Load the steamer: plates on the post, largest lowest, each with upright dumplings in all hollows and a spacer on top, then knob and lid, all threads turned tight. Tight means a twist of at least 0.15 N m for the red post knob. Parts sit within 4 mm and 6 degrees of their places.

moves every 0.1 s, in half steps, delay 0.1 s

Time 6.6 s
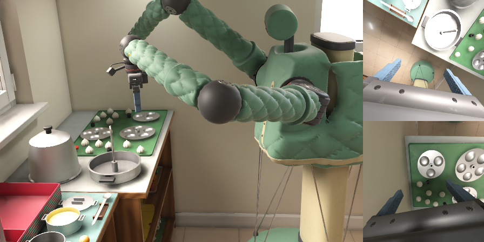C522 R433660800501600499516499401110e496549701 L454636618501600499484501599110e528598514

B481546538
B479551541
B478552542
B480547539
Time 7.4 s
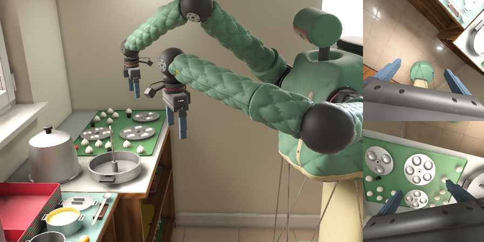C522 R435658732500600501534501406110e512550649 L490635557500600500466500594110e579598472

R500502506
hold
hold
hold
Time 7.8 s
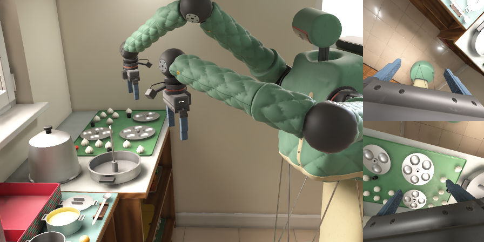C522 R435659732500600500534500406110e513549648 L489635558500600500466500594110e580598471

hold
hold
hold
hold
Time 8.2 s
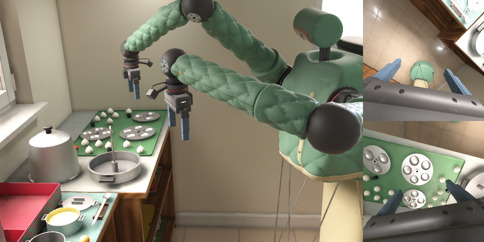C522 R435659731500600500534500406110e513549648 L490635557500600500466500594110e580598471

hold
hold
R505496504 B500500501
R505498509 B500500502
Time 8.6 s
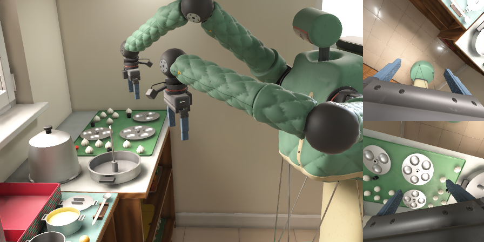C522 R435659732500600500534500406110e513549648 L490635557500600500466500594110e580598471

R506498513500502500500 B500500504
R508500518 B500500505
R509498521500504500500 B500500507
R512498524 B500500508
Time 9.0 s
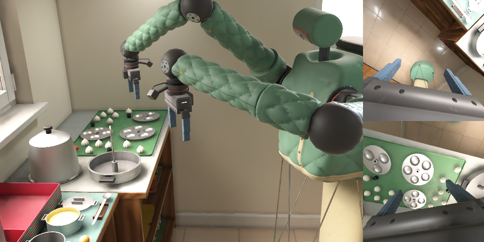C522 R435659732500600500534500406110e513549648 L491635555500600500465500594110e583598470

R513498527500504500500 B500500509
R514498534500504500500 B500500511
R517498537500504500500 B500500512
R519498540500506500500e484504524 B500500513
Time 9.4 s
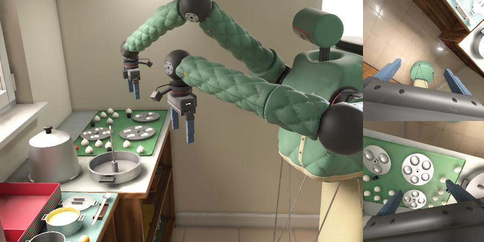C522 R435659732500600500534500406110e511549647 L494635551500600500462500592110e588598468

R521498545500506500500 B500500515
R522498548500506500500 B500500516
R524496548500508500500 B500500517
R524496553500508500500 B500500518
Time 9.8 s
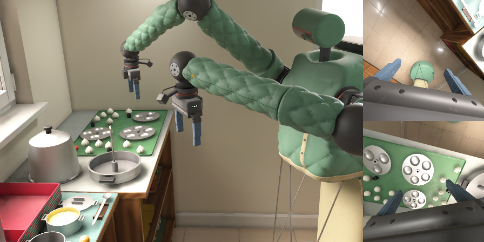C522 R435659732500600500534500406110e510547647 L499635544500600500458500591110e596598466

R523498555500506500500e482502529 B500500519
R526498558500508500500e482502534 B500500520
R527498561500510500500e481504531 B500500521
R529498561500508500500 B500500522
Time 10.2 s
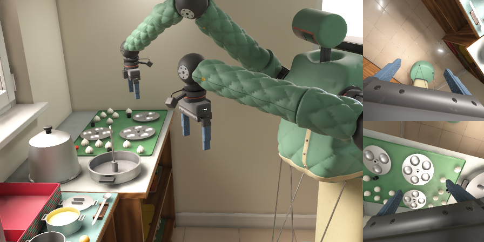C522 R435659732500600500534500406110e508545647 L505635536500600500452500588110e607599464

R530498564500508500500 B500500522
R532498566500510500500 B500500523
R533498569502510501500e480502535 B500500524
R533496569502510501500 B500500524
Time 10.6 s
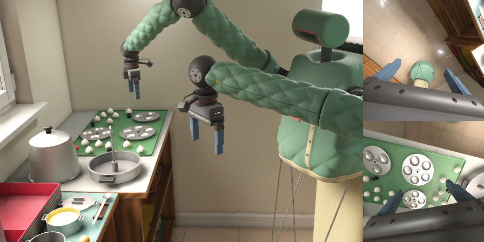C522 R435659732500600500534500406110e505544646 L513635526500600500446500584110e619598462

R533496569500510500500 B500500524
R533498574500510500500 B500500526
R535498574500510500500e482504540 B500500526
R536496572500510500500e484502541 B500500526
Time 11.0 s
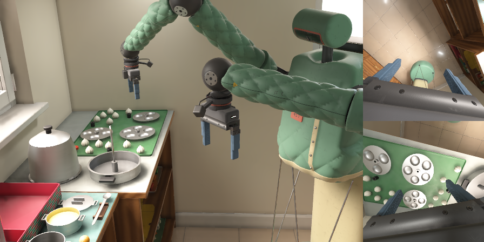C522 R435659732500600500534500406110e502542645 L523636517500600500440500580110e633598461

R534496572500510500500e481502538 B500500525
R534496572502510501500e480504535 B500500525
R534498572500510500500e481504536 B500500525
R534496572500510500500e481506536 B500500526
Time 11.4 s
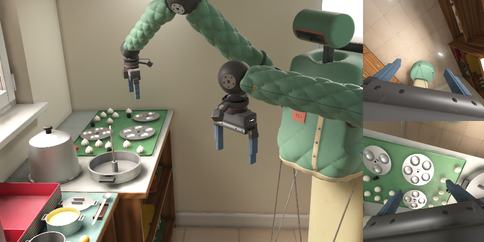C522 R435659732500600500534500406110e500541645 L531635510500600500435500576110e647599461

R534496572500510500500e481504536 B500500526
R535496570502510501500e482504534 B500500525
R535496570502510501500e483506532 B500500525
R533496567500510500500e483506532 B500500524
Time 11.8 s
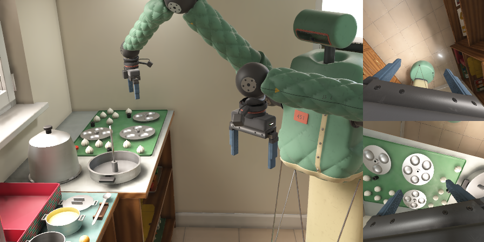C522 R435659732500600500534500406110e497540644 L542635502500600500429500571110e660599462

R533496567500510500500e483506532 B500500523
R532496565500510500500e484504530 B500500523
R529498561500508500500e484506528 B500500522
R530496559500508500500e484506528 B500500522
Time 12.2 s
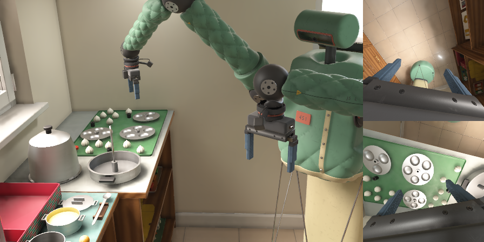C522 R435659732500600500534500406110e495539643 L552635496500600500425500566110e673599464

R529496557500508500500e486506525 B500500520
R526496553502508501500e487504523 B500500519
R524498553502508501500e485506522 B500500518
R524496548500506500500e486506520 B500500518
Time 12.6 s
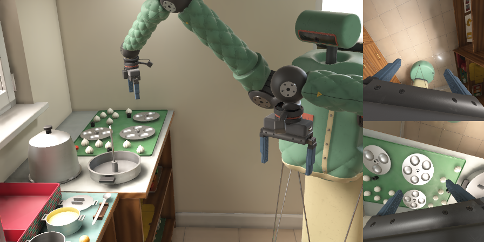C522 R435659732500600500534500406110e493539642 L560635491500600500421500561110e683599466

R523496546500506500500e488506519 B500500517
R522496543500506500500e489506517 B500500515
R520496540500506500500e490506515 B500500514
R519498538500506500500e488506513 B500500513
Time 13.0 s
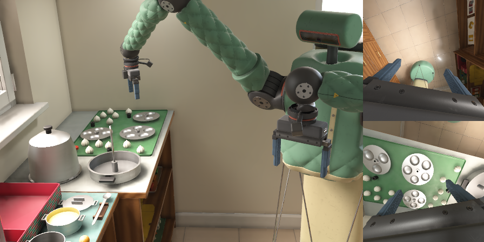C522 R435659732500600500534500406110e492539642 L569635487500600500418500557110e692599468

R515496532e490506509 B500500511
R515496527500504500500e491506505 B500500510
R514496525e494506504 B500500509
R512496520500504500500e495506502 B500500507
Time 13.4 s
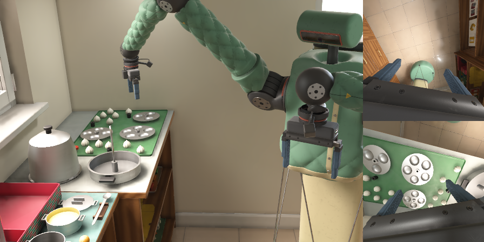C522 R435659732500600500534500406110e491539641 L573635486500600500417500555110e697599470

R509496516e494504500 B500500506
R508498512 B500500504
R505498509 B500500503
R504496506
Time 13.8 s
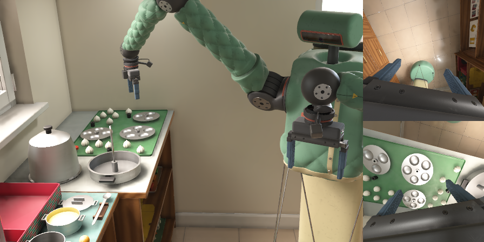C522 R435659732500600500534500406110e490539641 L575635485500600500416500554110e699599471

hold
hold
hold
R503506503501500496460
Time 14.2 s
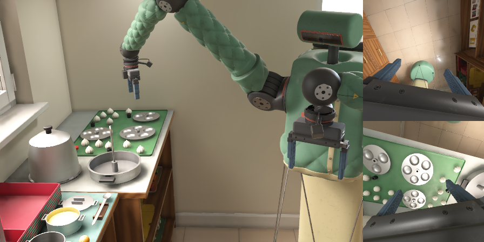C522 R435659732500600500534500406110e490539641 L575635485500600500416500554110e699599471

R504518506503500493460
R503538510506498485460
R503556514509498478460
R503576519512498470472e423592476
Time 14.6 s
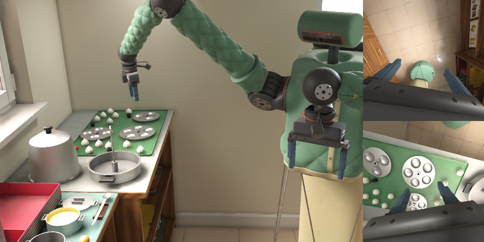C522 R435669734514599505535500406055e482548638 L575635485500600500416500554110e699599471

R504584523513498467500e420604479
R506584524513498467500e422612480
R506580522513498468500
R504564517510498474500e439616469
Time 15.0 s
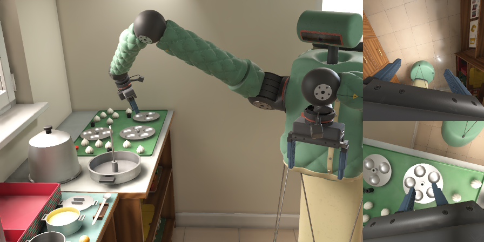C522 R435685738534593513537500407042e466569636 L575635485500600500416500554110e700599471

R505552515509498478500e448618462
R503536510506498485500e463598464
R503522508504500491500e476572473
R502508505502500494500e486550477
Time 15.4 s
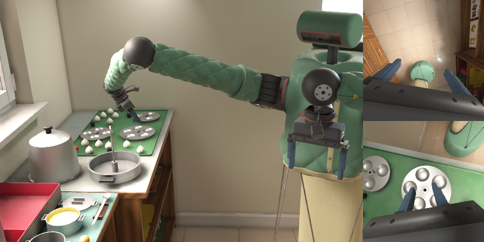C522 R435694740545587518537500407042e458588630 L575635485500600500416500554110e700599471

R503504503e491540479
Re496524483
hold
hold
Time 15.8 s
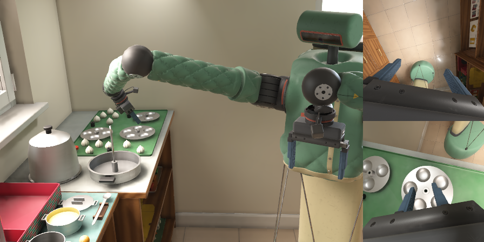C522 R435695741546587519537500407042e457593628 L575635485500600500416500554110e700599471

hold
hold
R504494500
R504492500
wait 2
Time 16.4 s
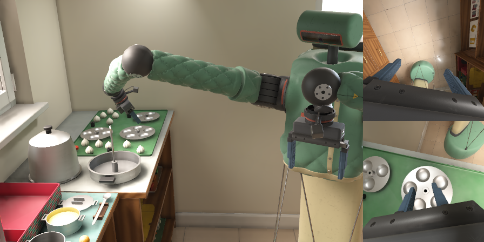C522 R436694741546587519537500407042e457592628 L575635485500600500416500554110e700599471

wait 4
R502506501
R502516501
R500530500
R498542499500498500500
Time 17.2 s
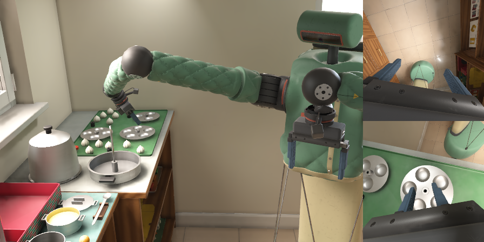C522 R435698740546587518537500407042e456594629 L575635485500600500416500554110e700599471

R499542502
R502536501
R502524501e496514500
R502514501
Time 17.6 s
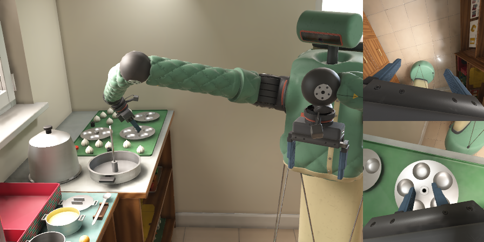C522 R435706740547586519538500408042e454599630 L575635485500600500416500554110e700599471

R502504501
hold
hold
R502496501502500501460
R502496501500500500460
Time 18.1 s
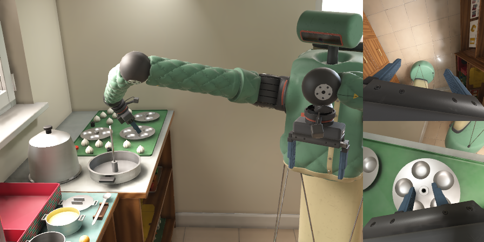C522 R435707740546587519538500408042e454599630 L575635485500600500416500554110e700599471

R502496501500500500460
R504496501499500502470
hold
R502498501500500500500
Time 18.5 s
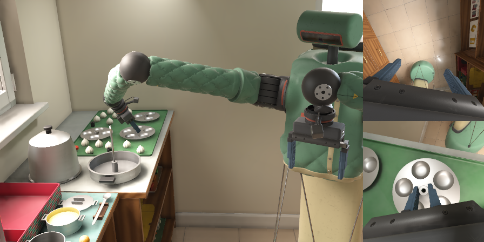C522 R435707741546587519538500408023e454598630 L575635485500600500416500554110e700599471

hold
hold
hold
hold
hold
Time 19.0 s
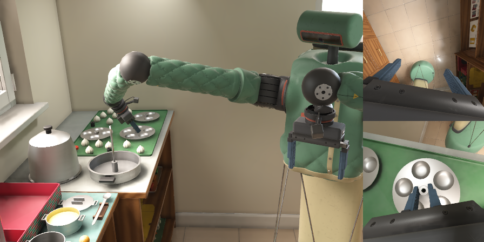C522 R435707740546586519538500408023e454599630 L575635485500600500416500554110e700599471

R503486499
R503470499
R503444499
R503420497e517468479
R500402483e525460465
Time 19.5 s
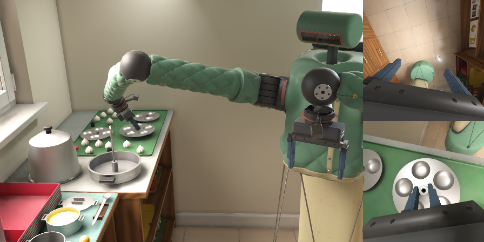C522 R435700740546587519538500408023e457594628 L575635485500600500416500554110e700599471

R496398462500502500500e531462450
R492410434500504500500e535472434
R488428416500508500500e538478427
R487436404501508498500e541482424
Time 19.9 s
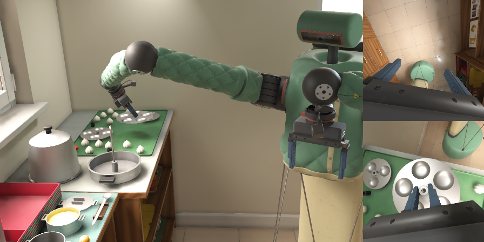C522 R433681730546587518536500407023e464585616 L575635485500600500416500554110e700599471

R487442402501508498500
R486444400498506499500
R486444402498506499500e545488432
R487444402500508500500e545488436
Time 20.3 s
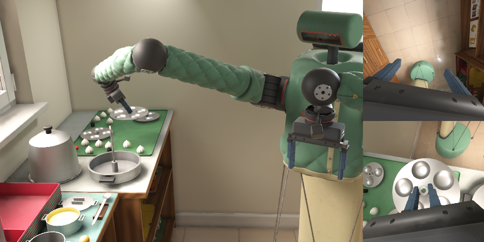C522 R430668707548587516531500405023e473581602 L575635485500600500416500554110e700599471

R486442400500508500500e547490437
R487446402500508500500e543494442
R488450407498508499500e540496447
R489458420e535500456
